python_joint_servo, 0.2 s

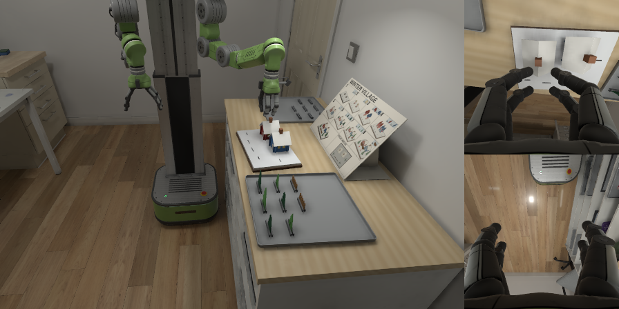R joints -14 -49 90 78 105 165 29, 364 -123 1008, 0 0 -100, 0 100 0, 126, tips 18 -74 147, 18 74 147, -18 74 147, -18 -74 147. L joints 29 -8 83 37 122 146 -82, 467 418 1016, 1 0 -100, 99 10 1, 28, tips 19 22 146, 18 -22 147, -18 -22 146, -18 22 146. Torso joints 774. Base. Camera 1517 122 1524, -82 11 -57, 12 99 3
right.servo_j([-0.245, -0.859, 1.564, 1.359, 1.829, 2.879, 0.503])
right.gripper.move(0.126)
right.move_thumb(0.018, -0.074, 0.147)
right.move_index(0.018, 0.074, 0.147)
right.move_middle(-0.018, 0.074, 0.147)
right.move_ring(-0.018, -0.074, 0.147)
left.servo_j([0.512, -0.145, 1.455, 0.652, 2.125, 2.549, -1.433])
left.gripper.move(0.028)
left.move_thumb(0.019, 0.022, 0.146)
left.move_index(0.018, -0.022, 0.147)
left.move_middle(-0.018, -0.022, 0.146)
left.move_ring(-0.018, 0.022, 0.146)
torso.move(0.774)
base.move(0.000, 0.000, 0.000)

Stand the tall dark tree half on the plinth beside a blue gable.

right.servo_j([-0.242, -0.855, 1.563, 1.355, 1.831, 2.878, 0.501])
left.servo_j([0.509, -0.142, 1.453, 0.650, 2.123, 2.549, -1.430])
left.gripper.move(0.027)
left.move_index(0.018, -0.021, 0.147)
left.move_middle(-0.018, -0.021, 0.146)
base.move(0.024, -0.015, 0.014)
